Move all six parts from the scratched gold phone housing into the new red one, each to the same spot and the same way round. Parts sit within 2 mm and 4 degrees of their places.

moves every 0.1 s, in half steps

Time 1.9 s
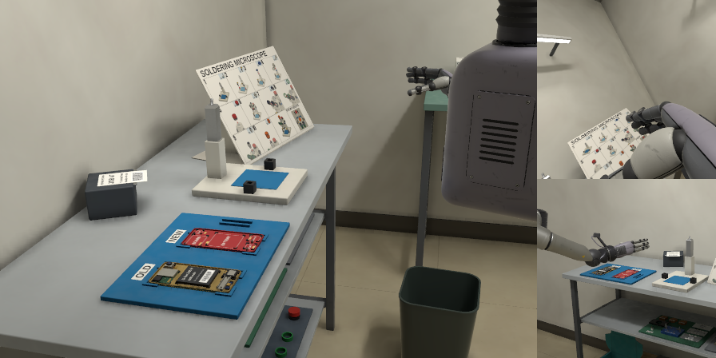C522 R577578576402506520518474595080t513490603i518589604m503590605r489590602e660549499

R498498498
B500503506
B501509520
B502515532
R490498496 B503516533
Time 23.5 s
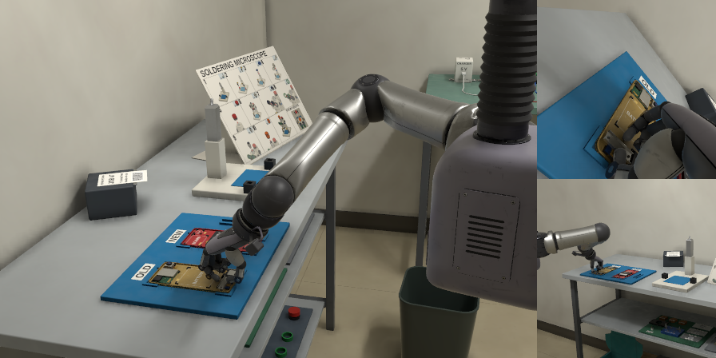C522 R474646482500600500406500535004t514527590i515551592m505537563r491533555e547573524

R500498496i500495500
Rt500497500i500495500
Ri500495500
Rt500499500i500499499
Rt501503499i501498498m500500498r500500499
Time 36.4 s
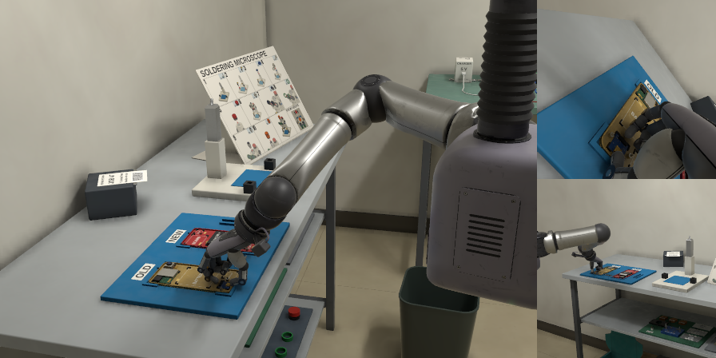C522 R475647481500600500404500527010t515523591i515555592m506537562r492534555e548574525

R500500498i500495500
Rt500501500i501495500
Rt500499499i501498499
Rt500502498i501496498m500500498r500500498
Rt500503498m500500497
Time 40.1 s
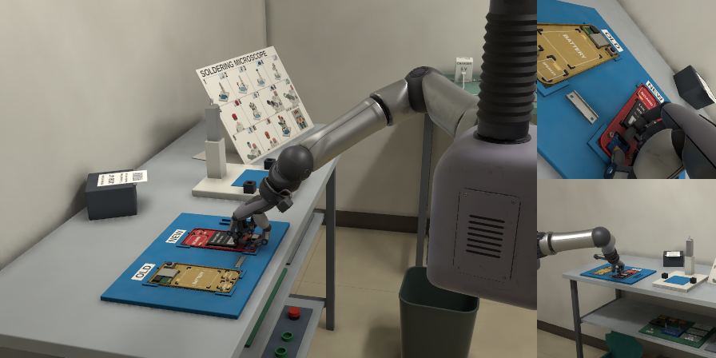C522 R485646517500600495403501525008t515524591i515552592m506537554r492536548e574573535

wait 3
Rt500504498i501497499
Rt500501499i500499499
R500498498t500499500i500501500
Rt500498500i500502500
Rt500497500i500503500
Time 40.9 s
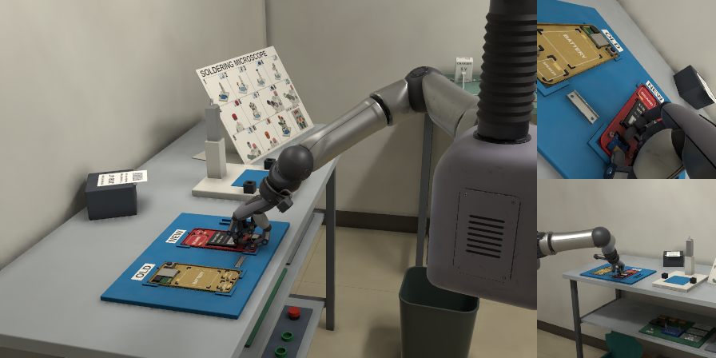C522 R485646517500600495403501525009t515523591i515553592m506537554r492536548e574573535

Rt500499500
hold
hold
R502496498
R502488498
R500478494i500501500m500500502r500499502
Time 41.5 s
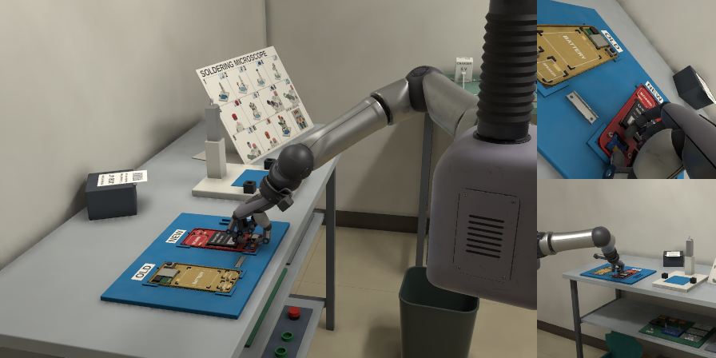C522 R485645517500600495403501525011t515522591i515555592m506537554r492536548e574573535

R489472470502506500500m500500505r500499504
R480474441506512500500m500500505r500499505e464492491
R474494423508514500500t499500500m500500505r500499504e442500486
R476514425508514500500r500499503e438506484
R483522448m500500502e450510485
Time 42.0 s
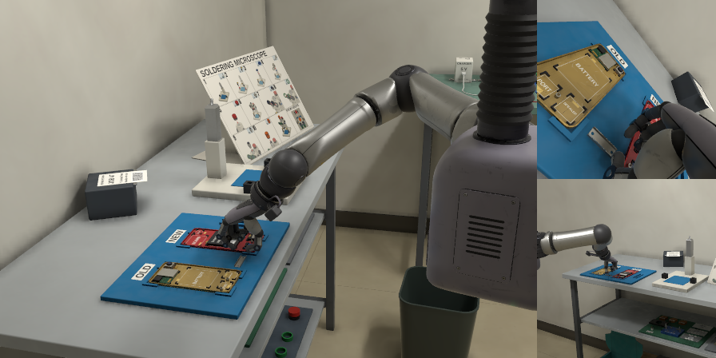C522 R481644505500600499406500533011t514522591i515556592m506537561r492534555e566572533

R491522474r500500501e474514493
R498516492m500500501e488510496
R500514498e494508498
hold
hold
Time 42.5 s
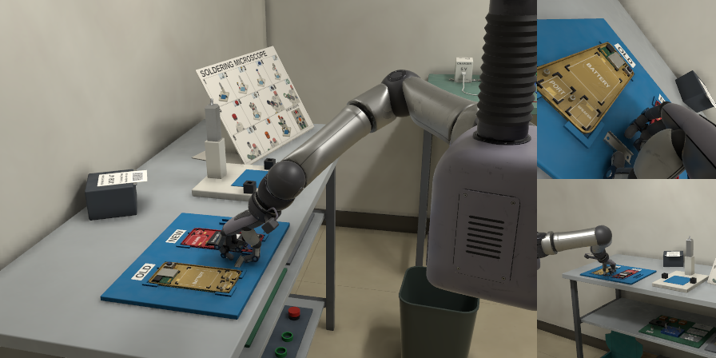C522 R480647503500600500406500534011t514522591i515556592m506537562r492534555e562574532

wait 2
Rt500505500i500495500
R502498496
Ri500495500
Ri501495500
Ri501495500
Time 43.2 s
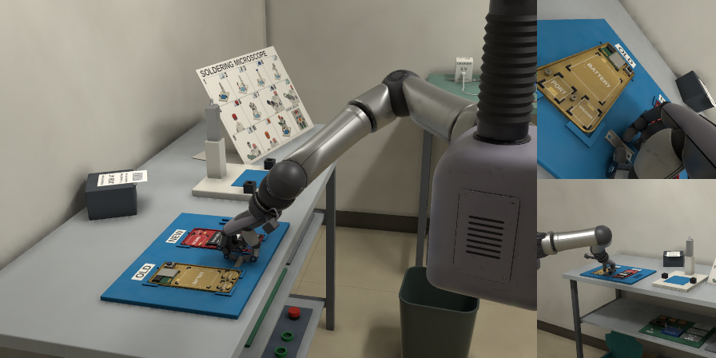C522 R481647503500600500406500534004t514527591i515550592m506537562r492534555e562574532

Rt500502500i500495500
Rt501500500i500499500
Rt501500499i501498499
Rt501502498i501496497m500500497r500500498
hold
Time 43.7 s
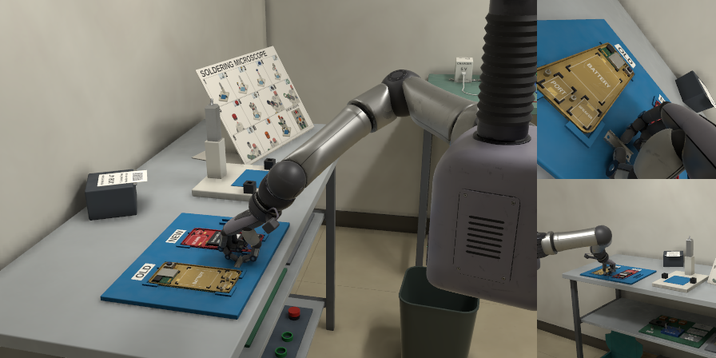C522 R481647503500600500406500534002t515527590i516547592m506537561r492534555e562574532

R500498498t500505498i500496498r500500497
R500492498m500500497
R500486498r500500498
R500480498m500500497r500500498
R500478498
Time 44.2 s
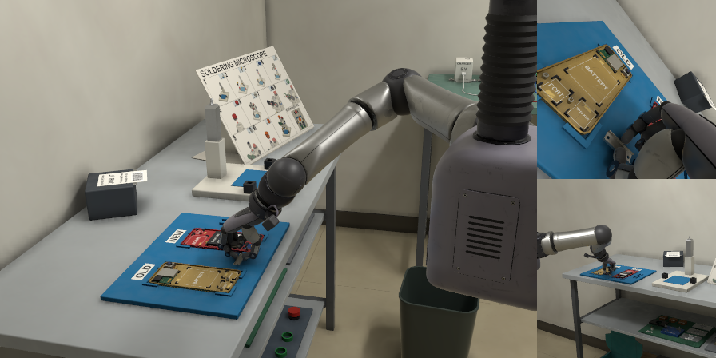C522 R481645503500600500406500534002t514527590i515547592m506537557r492534551e563573532

R500478498m500500498r500501498
R504480514498502498500
R513484546492502496500
R520492571488500494500
R520500577486500494500m500501499r500501499
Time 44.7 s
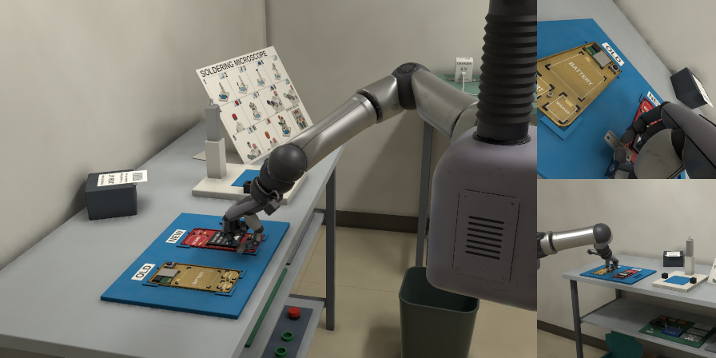C522 R482642510502600496406503534002t514527590i515547592m506537555r492535549e568571534

R516506560490500496500
R509506534
hold
hold
R500498498500500500500
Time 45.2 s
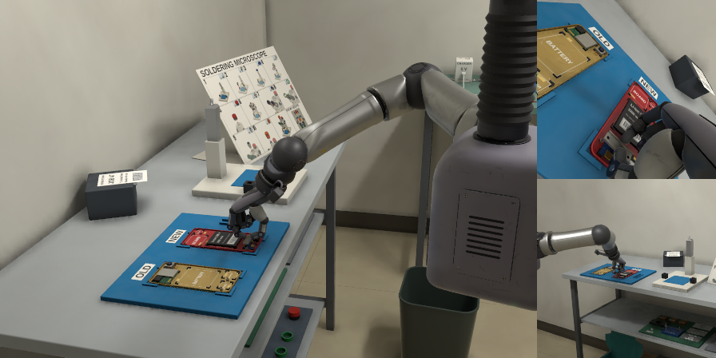C522 R485643518504600491406507534003t514527590i515547592m506538554r492536548e573571535

hold
hold
R500502496504498506500e508514504
R502508496508496510500
R504512496508496508500
R502510496
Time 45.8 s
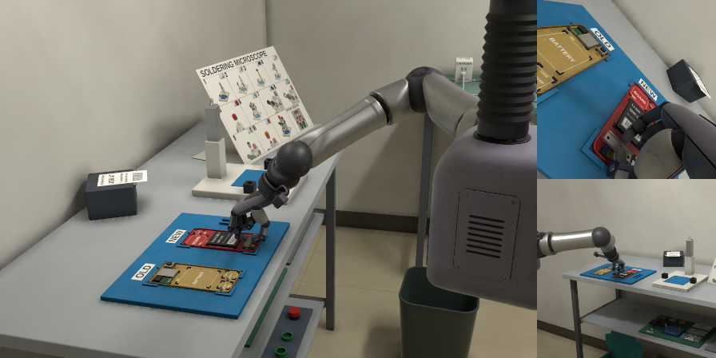C522 R485644518500600495405501532003t514527590i515547592m506538554r492536548e574573535

R500508496
hold
R500502498
hold
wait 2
Rt500502499i500498499
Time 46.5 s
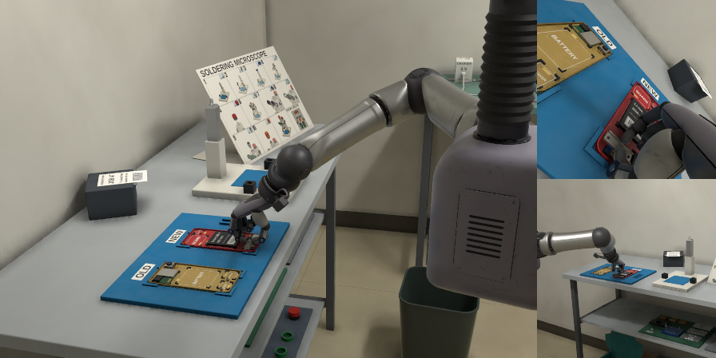C522 R485645518499600495405501532003t514527590i515547592m506538554r492536548e574574535

Rt500501500i500499500
Rt500498500i500502500
Rt500497500i500503500
Rt500495500i499507500m500500501r500500501
Rt500498500i499507500m500499504r500499504
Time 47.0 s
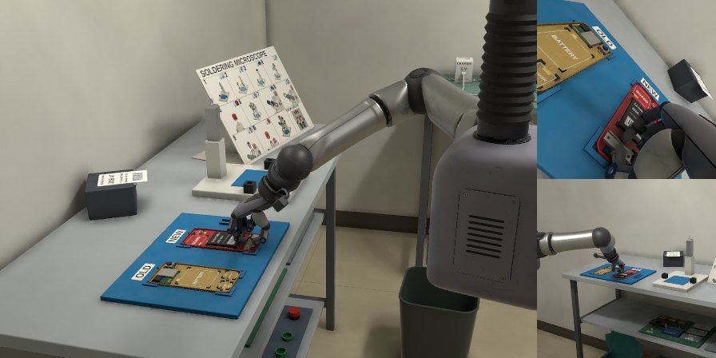C522 R485645518500600495405501532007t514524590i515551592m506538554r492536548e574574535

Rm500500505r500499504
Ri500502500m499500505r500499504
Rm499500504r500499503
R500496498m500499503r500499503
R500492498
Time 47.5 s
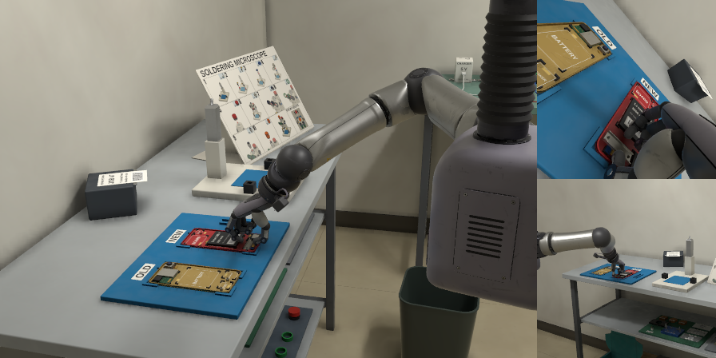C522 R485645518499600495405501532010t514523590i515555592m505537561r492534554e574574535

R500484498m500500501
R500478498
R500474498
R490478492
R474486485
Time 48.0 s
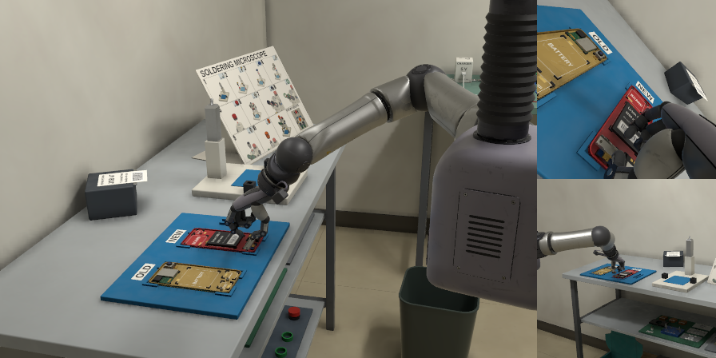C522 R484641517499600495405501532010t514523590i515555592m505537562r492534555e574572535

R445494472
R417500458502502500500
R397504449
R386508445
R386508445502502502500
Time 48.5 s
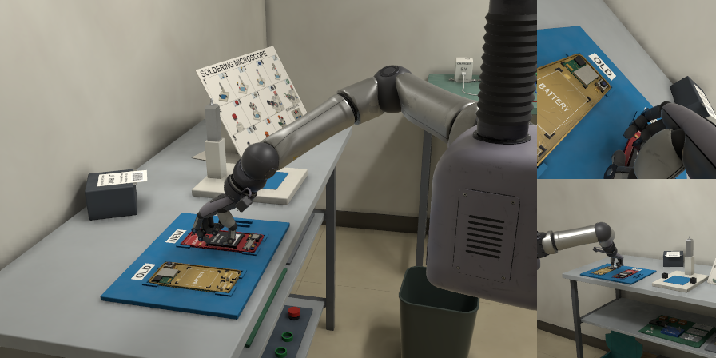C522 R466641509500600496406501533010t514523590i515555592m505537562r492534555e555571528

R390508445504502502500e400522437
R409508453
R435510466
R461510481
R484512490
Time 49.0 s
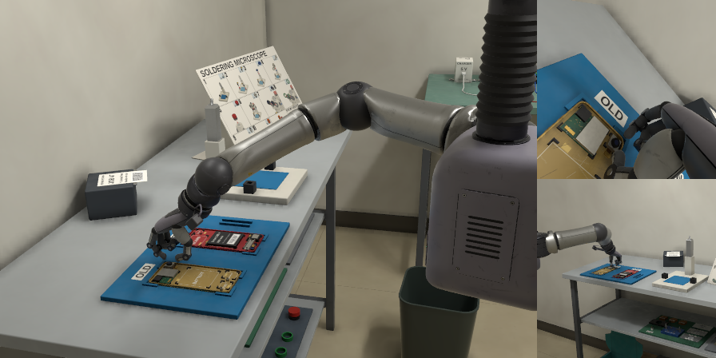C522 R448644500499600497406500534010t514523590i515555592m505537562r492534555e538575517

R496514496
R500514498
R502510498
hold
hold
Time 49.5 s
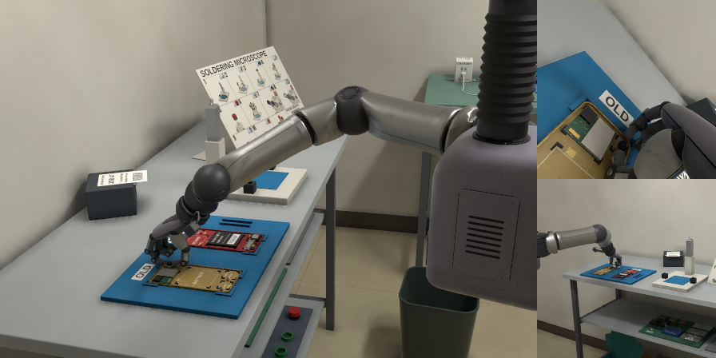C522 R447646500499600497406500534010t514523590i515555591m505537562r492534555e537577516

Rt500504500i500496500
Rt500505500i500495500
Ri500495500
Ri500495500
Rt500497500i500499500
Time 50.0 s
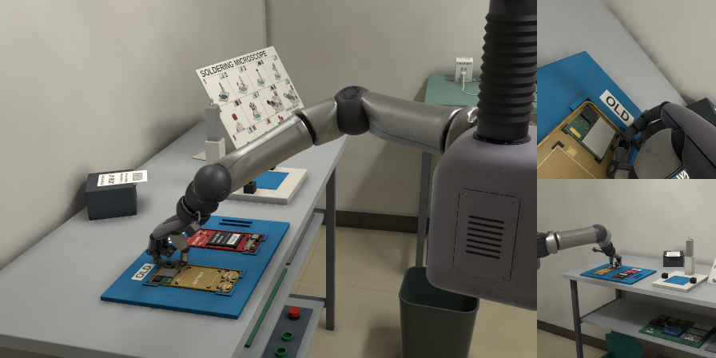C522 R447646499499600497406500534004t514527591i515551592m505537562r492534555e537577516

Rt500500499i500498499m500500499r500500499
Rt501502498i501497498m500500497r500500497
R500494498
R502490498t501503499i501496499m500500497
R500482498m500500497r500500498
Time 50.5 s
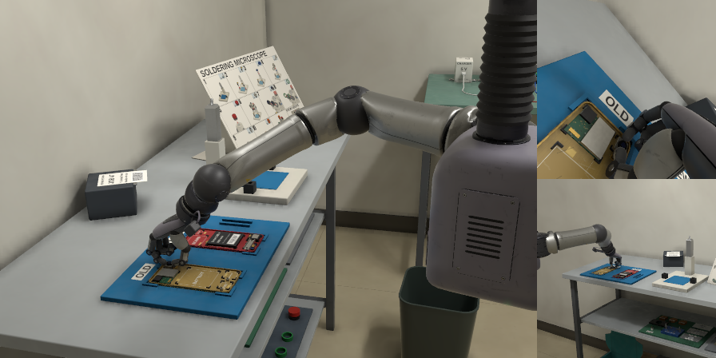C522 R447646499499600497406500534004t515527590i516550591m505537559r492534553e537577516

R502478498t500503499r500500498
R502476498t500504499i500496498m500500497r500500498
R502478502r500501498
R504482516
R511488538500500498500
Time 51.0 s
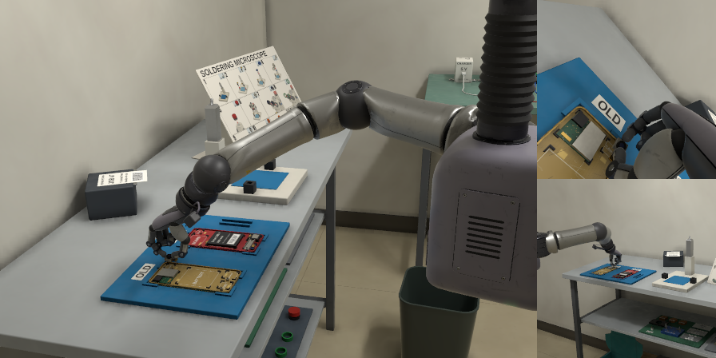C522 R447642500499600497406500534004t515526590i515550592m505537555r492534550e538574517

R520494565498500498500m500501499r500501499
R527498589498500496500
R531500603496500496500
R531502607
R531504605498500498500
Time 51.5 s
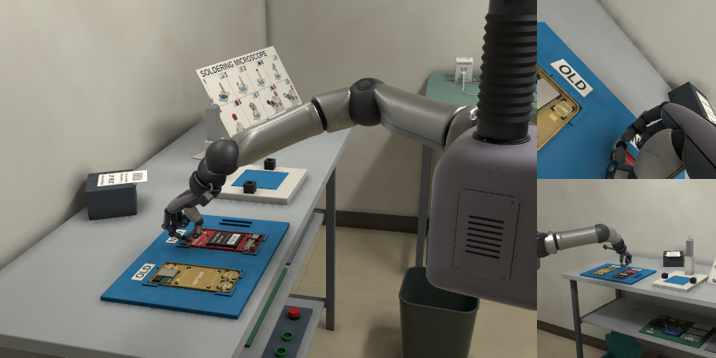C522 R453642520502600495406503534005t515526590i515550592m505538554r492535549e546575523

R529506597498498498500
R522508573
R515508548
R507504524
hold
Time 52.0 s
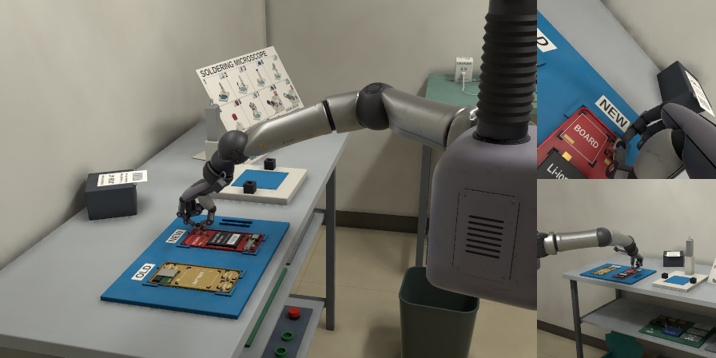C522 R457643536502600494406504533005t515526590i515550592m505538554r492535549e550578526

hold
hold
R500504496492496502500
R500508496484490504500
R502510498484492504500
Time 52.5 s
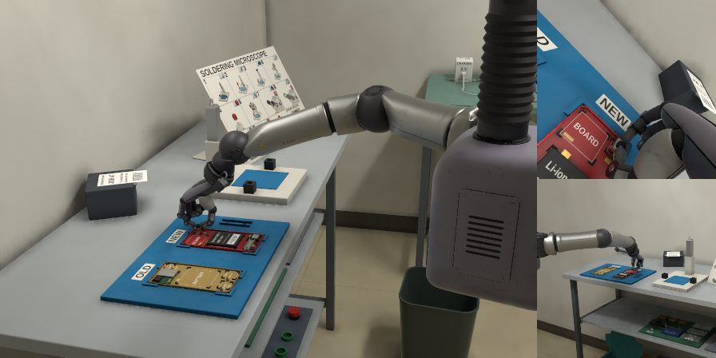C522 R457644536502599490405505530005t515526590i515550592m505538554r492535549e551580527

R502510498490494502500
R502508496490498502500
R500506496486500502500
R500502498488500502500
R500500498494500502500
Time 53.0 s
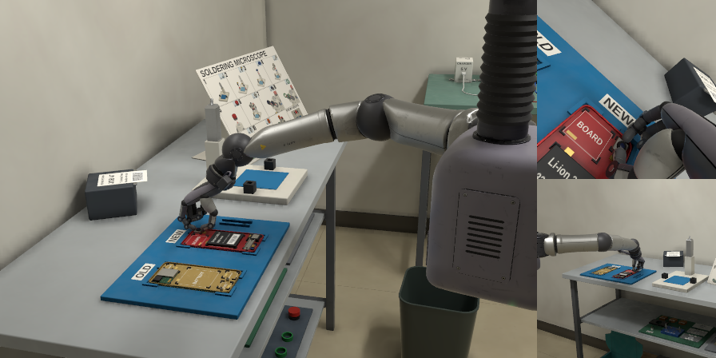C522 R457646535500598481404506528005t515526590i515550591m505538554r492535549e551584527

hold
hold
Rt500503499i501497499
Rt500501500i500499500
Rt500499500i500501500
Rt500498500i499502500
